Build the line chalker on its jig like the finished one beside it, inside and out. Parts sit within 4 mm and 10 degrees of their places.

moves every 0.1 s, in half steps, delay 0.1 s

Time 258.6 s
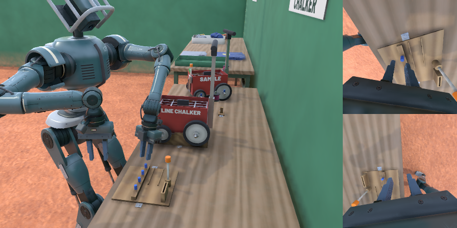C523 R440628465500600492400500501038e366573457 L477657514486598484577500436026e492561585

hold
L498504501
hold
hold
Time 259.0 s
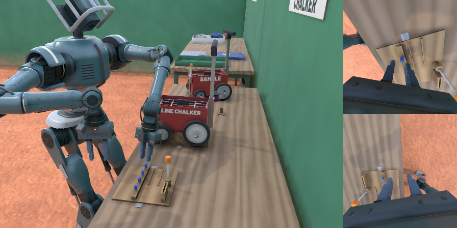C523 R440628465500600492400500501038e366573457 L477658514487598484577500436026e492562585

hold
L500504497
L502510496
L502520493
L505526493499500498500
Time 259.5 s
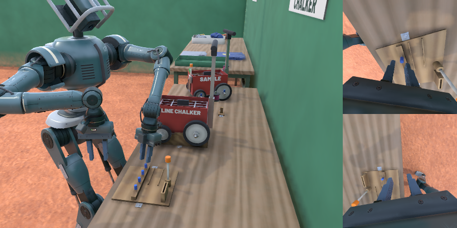C523 R440628465500600492400500501038e366573457 L477660514487598484577500436026e491564584

L502528496
L500524497
L499516498
L502508499
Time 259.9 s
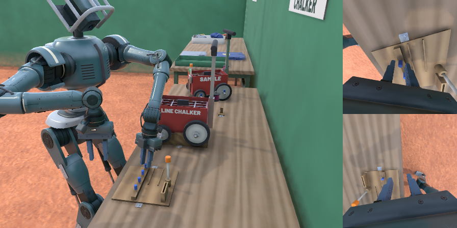C523 R440628465500600492400500501038e366573457 L477665513487598484577500436026e491567583

L502504499
L500502500
hold
L500500500502500499474
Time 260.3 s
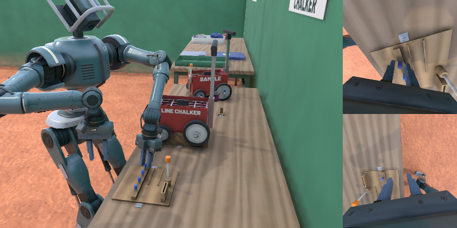C523 R440628465500600492400500501038e366573457 L477666513487598484577500436026e490568582

hold
L500500500500500500500
hold
hold
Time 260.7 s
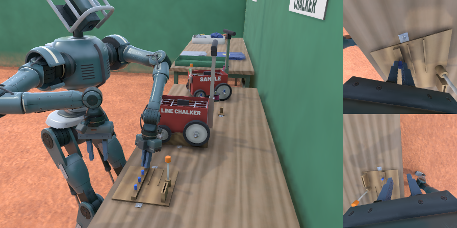C523 R440628465500600492400500501038e366573457 L477666513487598484577500436011e490568582

hold
L500494500
L500488500
L500476500
L500464500
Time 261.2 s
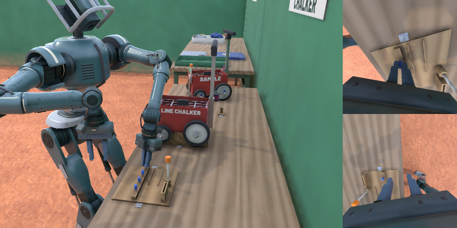C523 R440628465500600492400500501038e366573457 L477664513487598484577500436011e491566583

L501450504
L505438509
L512430524500498500500
L521430537501494502500
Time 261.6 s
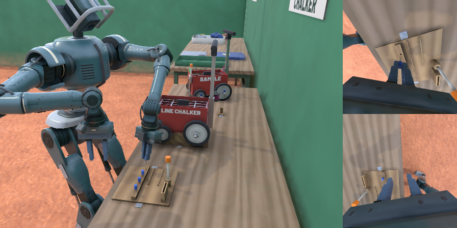C523 R440628465500600492400500501038e366573457 L478655514488598484577499436011e492560585

L531428555500492500500
L538430567500492500500
L543430576500492500500
L545432578501492502500
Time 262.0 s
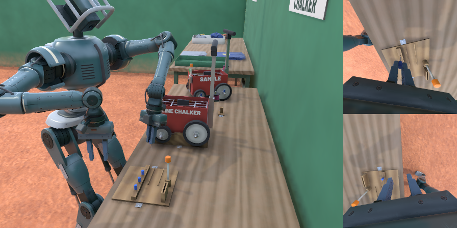C523 R440628465500600492400500501038e366573457 L483640524489598483580499440011e497547597

L545432578501492502500
L545432578501490502500
L545432578500490500500
L545430578500490500500
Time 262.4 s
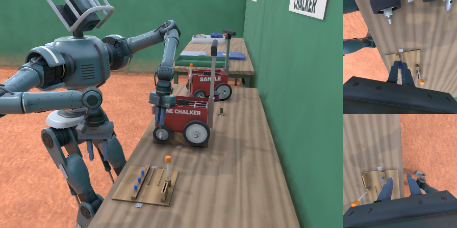C523 R440628465500600492400500501038e366573457 L492626540489598482584499445011e501536616

L545434578501492502500
L547438581501492502500
L548450585500492500500
L549464589500490500500
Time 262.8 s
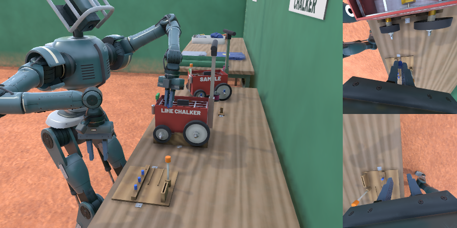C523 R440628465500600492400500501038e366573457 L502612556490598481587500451011e500531636

L553480591500490500500e493530597
L556492594500492500500e496554600
L557500599500492500500e491556594
L557500599500490500500e483554588
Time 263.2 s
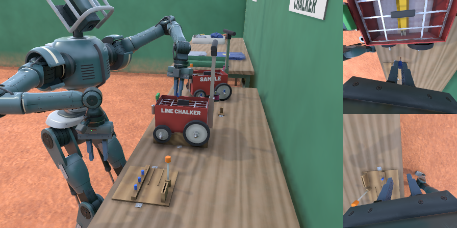C523 R440628465500600492400500501038e366573457 L512607575491597480590500457011e499536657

L556500597500490500500e478548576
L557500599502490499500
L558500597502490499500
L557500596500490500500e474540550
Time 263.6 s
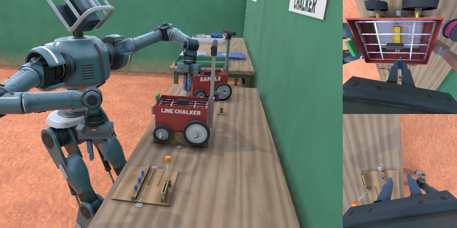C523 R440628465500600492400500501038e366573457 L524607596492597479593500463011e494546674

L557500599500492500500
L556500597500492500500
L556502597500490500500
L552510590500490500500
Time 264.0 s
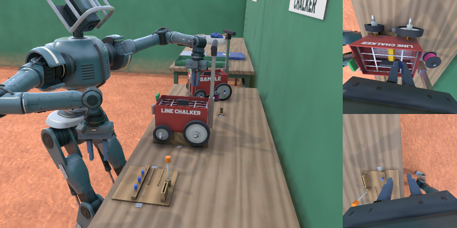C523 R440628465500600492400500501038e366573457 L535607617493597478595500469011e489554684

L543530573500490500500
L532550554500490500500
L520576530500490500500
L510594512500492500500
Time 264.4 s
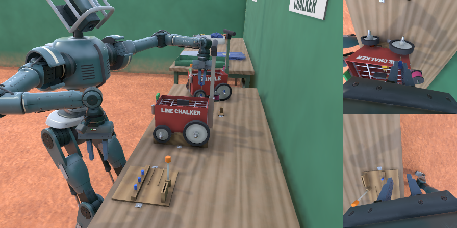C523 R440628465500600492400500501038e366573457 L544612632494597477597500476011e486558688

L504598502500492500500
L502590499499492498500
L502570499499494498500
L500550500
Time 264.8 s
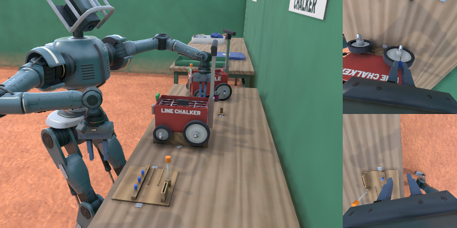C523 R440628465500600492400500501038e366573457 L545632634495597477598500482011e487562687

L500528500500498500500
L500514500
hold
L500502500
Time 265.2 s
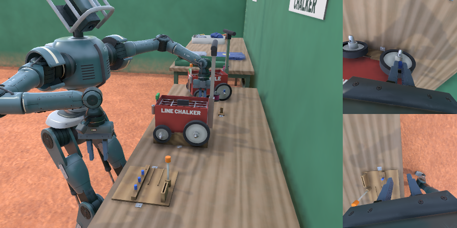C523 R440628465500600492400500501038e366573457 L545639634496597476599500483011e488563686

hold
Le500508503
hold
hold
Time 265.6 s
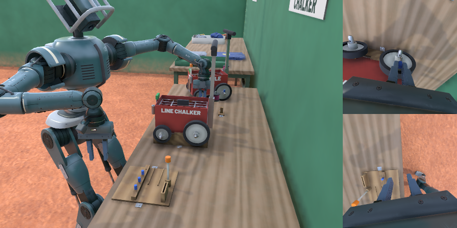C523 R440628465500600492400500501038e366573457 L545639634496597476599500483011e488563686

hold
L499500498
L499502498
L499504498
L497508500
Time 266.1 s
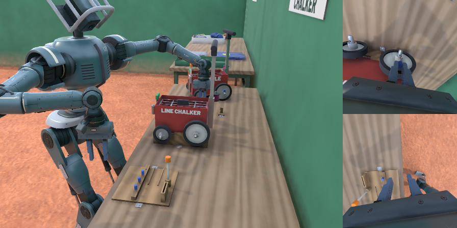C523 R440628465500600492400500501038e366573457 L545639634496597476599500483011e488564686

L496510498497500500500
L497512500
L499512498
L499512498
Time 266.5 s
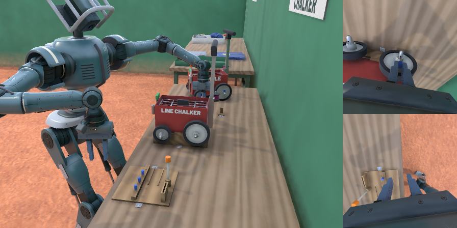C523 R440628465500600492400500501038e366573457 L545642634496597475599500483011e488564687

L499512498
L500512500
L501512502
L501512502
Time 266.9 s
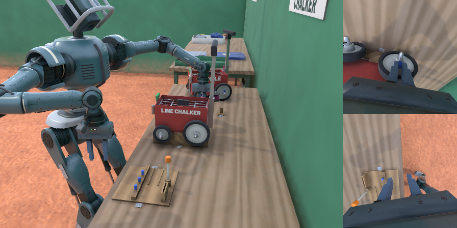C523 R440628465500600492400500501038e366573457 L544644634496597475599500483011e488565686

L500512500
L500512500
L500514500
L500512500
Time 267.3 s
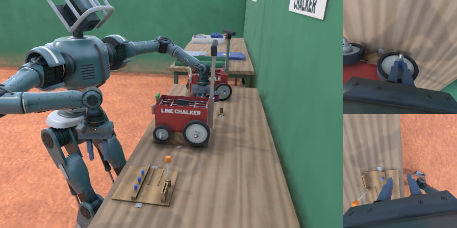C523 R440628465500600492400500501038e366573457 L545647634496597475599500483011e489565686

L498510501
L500508500
L500506500
L500504500
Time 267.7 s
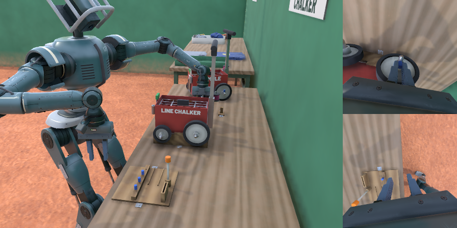C523 R440628465500600492400500501038e366573457 L544649634496597475599500483011e489566685

hold
hold
L500500500500500500515
hold
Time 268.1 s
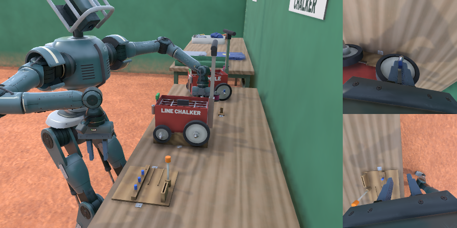C523 R440628465500600492400500501038e366573457 L544649634496597475599500483011e489566685

hold
hold
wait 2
L500494500
L500486500
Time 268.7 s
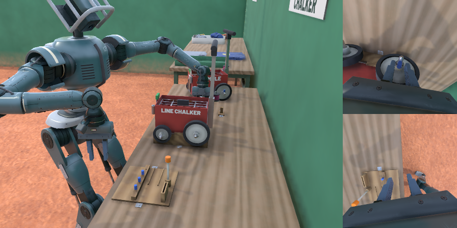C523 R440628465500600492400500501038e366573457 L544649634496597475599500483026e489566685

L500470500
L497454497
L494434490500502500500
L488420479500504500500
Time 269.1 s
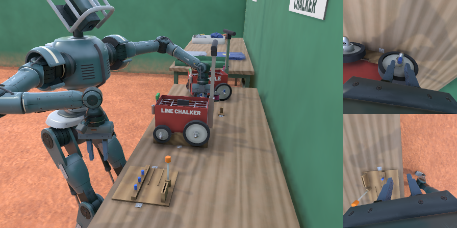C523 R440628465500600492400500501038e366573457 L544642633496597475599500483026e487564687

L482412466500506500500
L474412454500508500500
L469422442501510502500
L463436434501510502500e514476483
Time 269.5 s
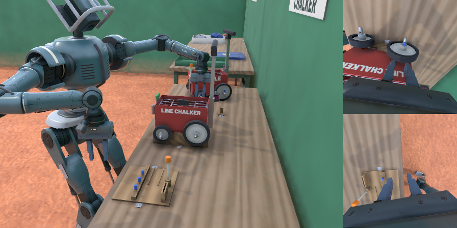C523 R440628465500600492400500501038e366573457 L540624625496597475598499479026e487562687

L457454421501510502500e521474475
L452472412500510500500e524476469
L450488406500510500500e532482457
L447496403500510500500e534478450
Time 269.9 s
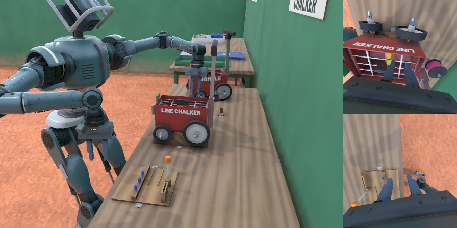C523 R440628465500600492400500501038e366573457 L533616611494597477596500473026e490558683

L445500400501510502500
L447500403500508500500
L446502402500508500500
L449502402500510500500
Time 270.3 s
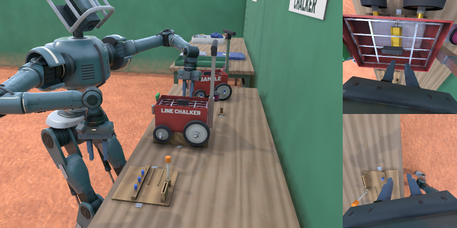C523 R440628465500600492400500501038e366573457 L522615591492597478594500467026e497553672

L447500400500510500500
L447498400500510500500e526478413
L446500402500510500500e522480408
L447500403500510500500e517484405
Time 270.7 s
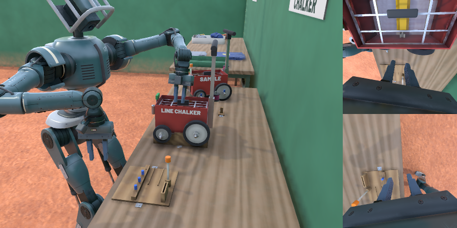C523 R440628465500600492400500501038e366573457 L511615570491597479592500460026e504549655

L446500402500510500500e511488402
L446500402500508500500
L448504405500508500500
L450512406500510500500
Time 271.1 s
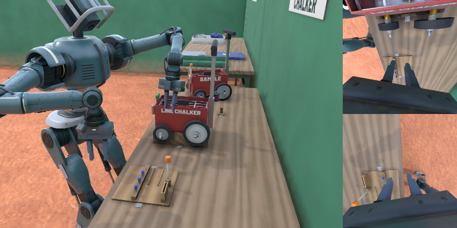C523 R440628465500600492400500501038e366573457 L500615550490598480589500454026e506547634

L455528412500510500500
L456544417500510500500
L460562424500508500500
L462576430500508500500
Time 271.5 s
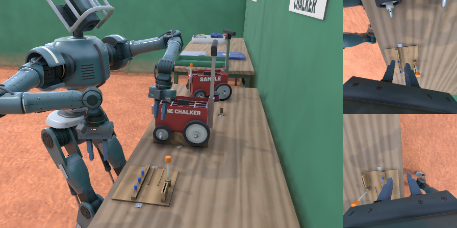C523 R440628465500600492400500501038e366573457 L490620531489598482585500448026e505550614

L466582435499510498500
L465582433499510498500
L465582433500510500500
L466580435500508500500
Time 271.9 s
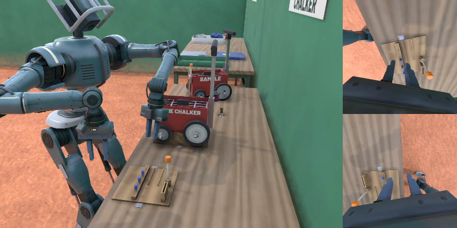C523 R440628465500600492400500501038e366573457 L482639515488598483581500441026e498563593

L468576441499508498500
L473566449499506498500
L483550465499504498500
L489536478500504500500
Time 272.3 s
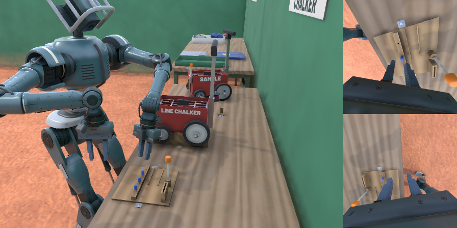C523 R440628465500600492400500501038e366573457 L475654504487598484578500437026e489574581

L497522490
L497512497
L503506500
hold
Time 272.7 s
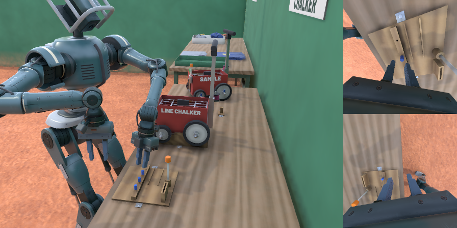C523 R440628465500600492400500501038e366573457 L474658501487598484577500436026e487577580

hold
L500500500
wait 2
L500504497
L502512496
L502520496500500497500
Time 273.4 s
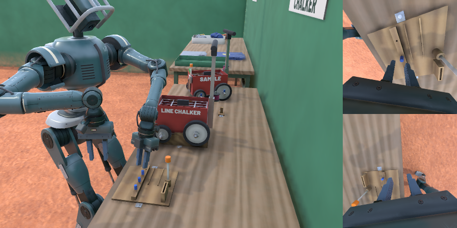C523 R440628465500600492400500501038e366573457 L475658501487598484577500436026e487577580

L503526497
L502526496
L502524499
L500516500
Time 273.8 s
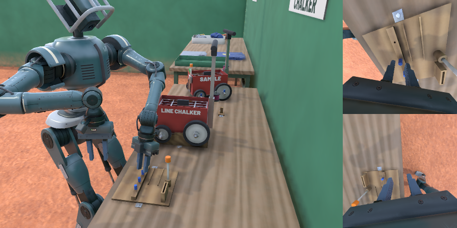C523 R440628465500600492400500501038e366573457 L475663501488598484577499436026e485580578

L500508500
hold
L500502500
L500500500500500500474
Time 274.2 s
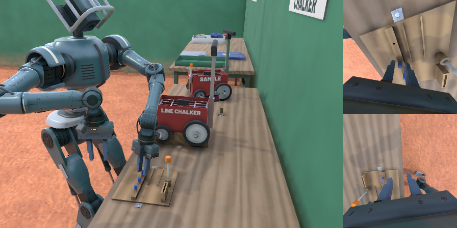C523 R440628465500600492400500501038e366573457 L475665501488598484577499436026e484582578

hold
hold
hold
hold
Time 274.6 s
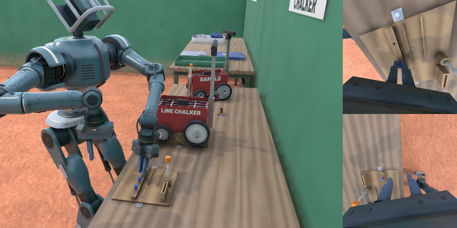C523 R440628465500600492400500501038e366573457 L475666501488598484577499436011e484582578

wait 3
L500498500
L500492500
L500484500
L500474500
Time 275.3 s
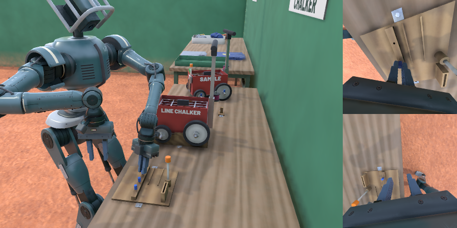C523 R440628465500600492400500501038e366573457 L475664501488598484577499436011e484581578

L501462502
L500454500
L500452500
L499456498
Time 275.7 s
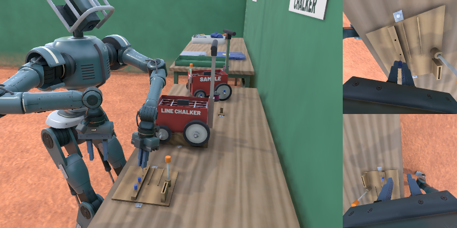C523 R440628465500600492400500501038e366573457 L475655501488598484577499436011e487575579

L500466500
L500478500
L500488500
hold
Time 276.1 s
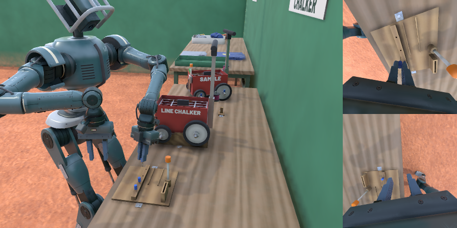C523 R440628465500600492400500501038e366573457 L475650501488598484577499436011e488572580

hold
hold
B500501505
B499505518
B498511536
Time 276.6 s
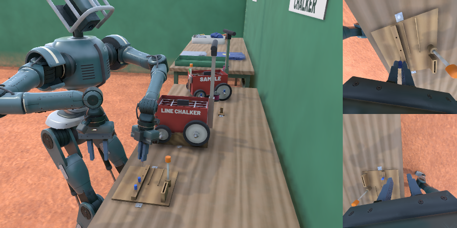C523 R441628466500600492400500500038e367573457 L476650501488598484578499437011e488572580

B497516552
B497519562
B496519565
B496517559
